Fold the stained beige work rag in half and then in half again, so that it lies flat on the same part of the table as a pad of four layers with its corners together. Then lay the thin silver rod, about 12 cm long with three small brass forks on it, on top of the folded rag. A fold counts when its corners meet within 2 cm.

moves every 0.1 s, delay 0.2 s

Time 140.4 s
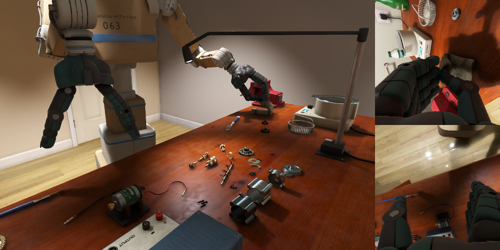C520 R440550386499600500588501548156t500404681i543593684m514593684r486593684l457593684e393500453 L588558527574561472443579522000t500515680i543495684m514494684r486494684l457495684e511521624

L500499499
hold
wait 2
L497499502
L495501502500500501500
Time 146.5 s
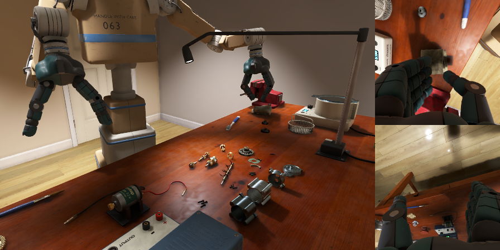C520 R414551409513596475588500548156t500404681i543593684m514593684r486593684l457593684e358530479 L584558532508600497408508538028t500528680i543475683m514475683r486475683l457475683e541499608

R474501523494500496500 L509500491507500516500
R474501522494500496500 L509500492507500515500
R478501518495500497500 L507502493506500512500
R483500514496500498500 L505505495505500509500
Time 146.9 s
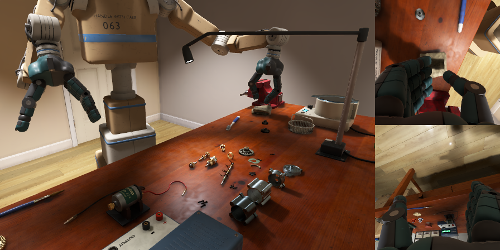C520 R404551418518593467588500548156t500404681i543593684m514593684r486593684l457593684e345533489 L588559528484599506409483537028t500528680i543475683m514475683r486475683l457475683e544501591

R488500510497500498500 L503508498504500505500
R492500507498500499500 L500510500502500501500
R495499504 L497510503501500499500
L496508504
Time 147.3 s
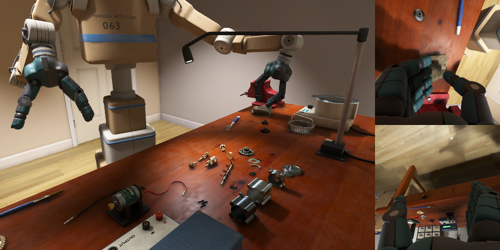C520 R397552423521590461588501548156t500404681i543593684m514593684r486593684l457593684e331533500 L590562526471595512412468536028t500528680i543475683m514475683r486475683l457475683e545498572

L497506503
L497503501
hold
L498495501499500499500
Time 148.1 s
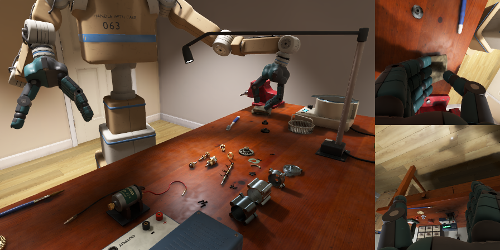C520 R397552424521590461588501548156t500404681i543593684m514593684r486593684l457593684e330532500 L589563527473596511411471536028t500528680i543475683m514475683r486475683l457475683e544500575

L498480508494501487500
L497481510494501485500
L496482511493501485500
L496483510492501485500
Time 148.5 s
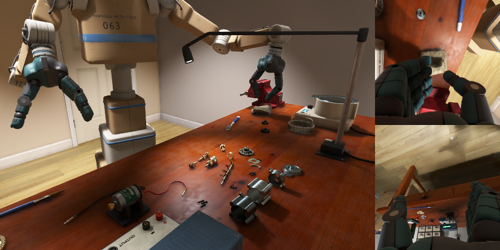C520 R397552424521590461588501548156t500404681i543593684m514593684r486593684l457593684e330532499 L589554530494600504408493539028t500528680i543475683m514475683r486475683l457475683e545498595

L497484509493501485500
L497485508493502487500
L497489507495501491500
R499499500 L497492505497501494500
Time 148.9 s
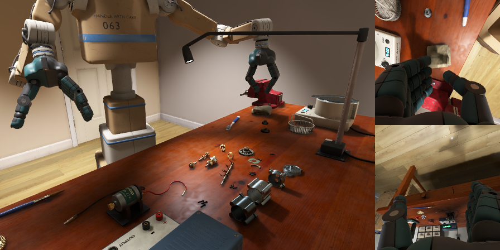C520 R397552424521590461588501548156t500404681i543593684m514593684r486593684l457593684e331532499 L588548533517598493411518541028t500528680i543475683m514475683r486475683l457475683e544488615

hold
hold
hold
hold
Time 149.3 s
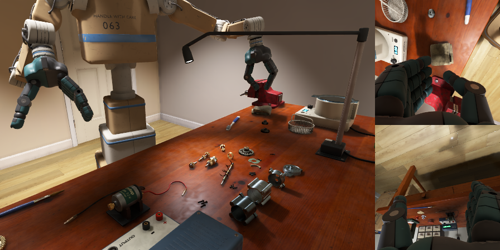C520 R397552424521590461588501548156t500404681i543593684m514593684r486593684l457593684e331532499 L587546534522597490412524541028t500528680i543475683m514475683r486475683l457475683e544484619

hold
hold
R497498500
R497498501 L499497501
hold
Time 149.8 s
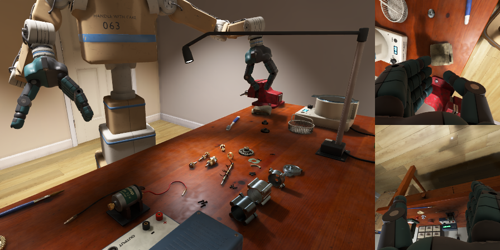C520 R397552424521590461588501548156t500404681i543593684m514593684r486593684l457593684e331532499 L587546534522597490412524541028t500528680i543475683m514475683r486475683l457475683e544484619

hold
R498499500
hold
L498496500t500495500i500505500m500505500r500505500l500505500
L497493498499500500500
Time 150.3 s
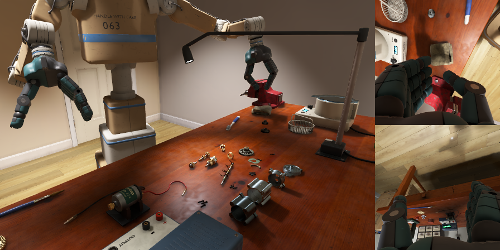C520 R396552424521590461588501548156t500404681i543593684m514593684r486593684l457593684e330532499 L587546535522597490412524541028t500528680i543475683m514475683r486475683l457475683e544484619

L496487493498501500500t500495500
L494479488497502501500t500498500i500501500m500501500r500501500l500501500
L493471483496502501500t500493498i500502499m500502499r500502499l500502499
L491463478494503502500t500499500i500501500m500501500r500501500l500501500
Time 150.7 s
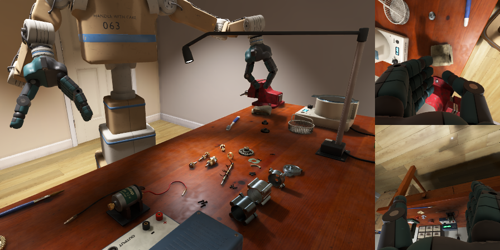C520 R396552424521590461588501548156t500404681i543593684m514593684r486593684l457593684e330532499 L586543532521597488412524541019t500524680i543479683m514479683r486479683l457479683e546481618

L489459475493504502500t500495499i500502500m500502500r500502500l500502500
L489456474493504502500t500493497i500503499m500503499r500503499l500503499
L489456473494504503500t500501500i500499500m500499500r500499500l500499500
L489456473493504503500i500500501m500500501r500500501l500500501
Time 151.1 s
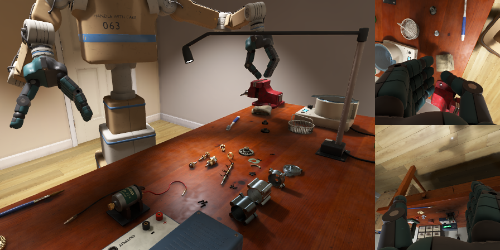C520 R396552424521590461588501548156t500404681i543593684m514593684r486593684l457593684e330532499 L583529523518596480413525543015t500522680i543480683m514480683r486480683l457480683e549474616

L489456473493504502500t500504502i500499501m500499501r500499501l500499501
L489456473493504502500
L488456472493505503500
L488456473493505503500
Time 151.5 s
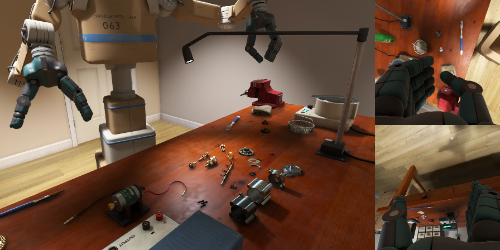C520 R396552424521590461588501548156t500404681i543593684m514593684r486593684l457593684e330532499 L578508509513594468415527546015t500521680i543481684m514481684r486481684l457481684e553467607

L489457473493504502500
L489457473493504502500
L488457472493504502500
L488456472493504502500
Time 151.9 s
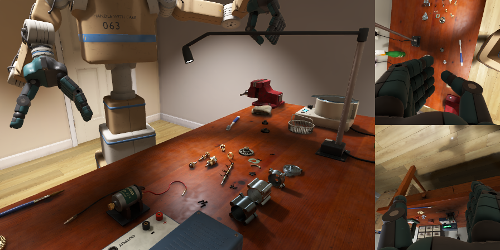C520 R396552424521590461588501548156t500404681i543593684m514593684r486593684l457593684e330532499 L574489497507591458418529549016t500522680i543481684m514481684r486481684l457481684e556467595

L488457473493504503500
L488457473493504503500
L488457472493504502500
L489457473493504502500
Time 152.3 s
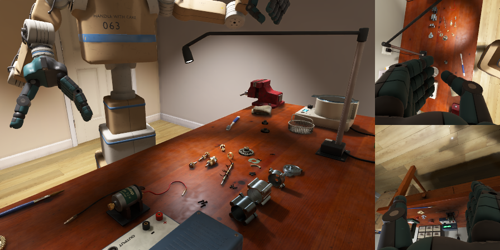C520 R396552424521590461588501548156t500404681i543593684m514593684r486593684l457593684e330532499 L570472486501587450419530551016t500522680i543481684m514481684r486481684l457481684e558466582

L489457473493504502500
L488457473493504502500
L488457473493504502500
L488458473493503501500
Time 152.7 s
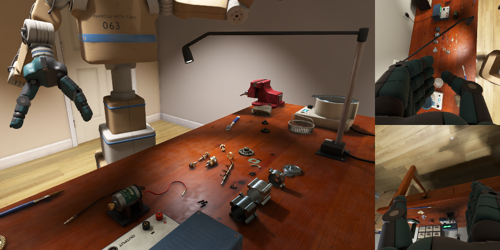C520 R396552424521590461588501548156t500404681i543593684m514593684r486593684l457593684e330532500 L565451471493580441422533553016t500522680i543481684m514481684r486481684l457481684e556460560

L489462476494503501500
L491468480495502501500
L493476486496502501500
L495483492496501501500
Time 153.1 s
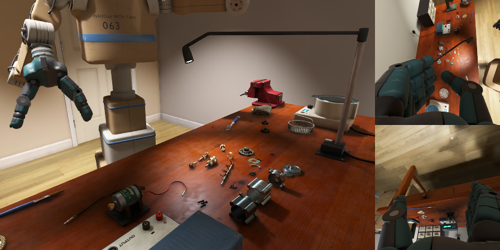C520 R396552424521590461588501548156t500404681i543593684m514593684r486593684l457593684e330532500 L561434460488575435424535555016t500522680i543481684m514481684r486481684l457481684e552452546

L497490496
hold
L499498501
hold
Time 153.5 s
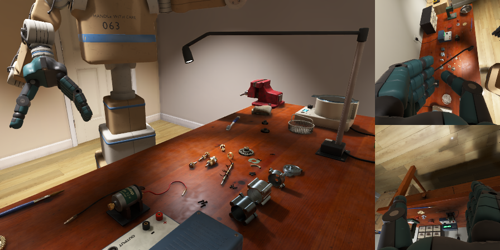C520 R396552424521590461588501548156t500404681i543593684m514593684r486593684l457593684e330532500 L559428456486572432424536554016t500522680i543481684m514481684r486481684l457481684e551449543

hold
L498499501
R499501501 L498501501
R499505501e502507498 L499505501e498506495
R499508500e501511496 L499508501e498510495
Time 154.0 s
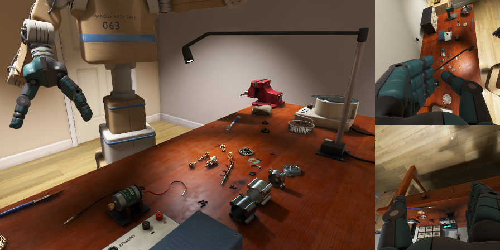C520 R396552424521590461588501548156t500404681i543593684m514593684r486593684l457593684e330532500 L559428456486572432424536554016t500522680i543481684m514481684r486481684l457481684e551449544

R499511500e502513496 L499511501e498513495
R499513500e502516497 L499513501e499515495
R499517501e502519497 L499517501e499519495
R499520501e502521498 L498519501e499521496
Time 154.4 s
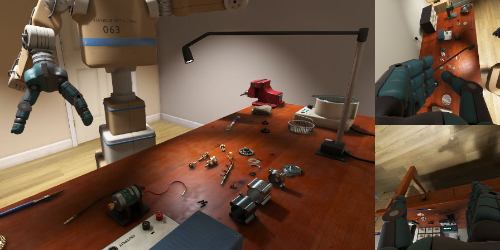C520 R396558424521590461588501548156t500404681i543593684m514593684r486593684l457593684e329538499 L559434456486572432424536554016t500522680i543481684m514481684r486481684l457481684e552455543

R499523501e503522500 L498522501e500523497
R499524501e504523501 L499524501e500525498
R499521501e503521499 L499521501e500523496
R499520501e502521498 L499520501e500522496
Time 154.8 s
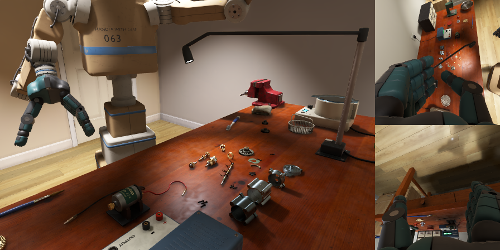C520 R396567424521590461588501548156t500404681i543593684m514593684r486593684l457593684e329545500 L559443455486572432424536554016t500522680i543481684m514481684r486481684l457481684e552463544

R499519500e502520496 L498519501e500521495
R499519500e502520496 L498519501e500521495
R500519500e501520496 L499518501e500520495
R499519501e501520496 L499519501e500521495
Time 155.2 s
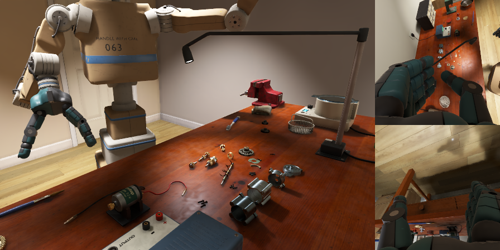C520 R396577424521590461588501548156t500404681i543593684m514593684r486593684l457593684e329554500 L559453455486572432424536554016t500522680i543481684m514481684r486481684l457481684e553473544

R499520501e501520496 L499520501e500522495
R499521501e502521497 L499520501e500522495
R499519501e501521495 L499519501e500521495
R499519501e501520495 L499519501e501521495
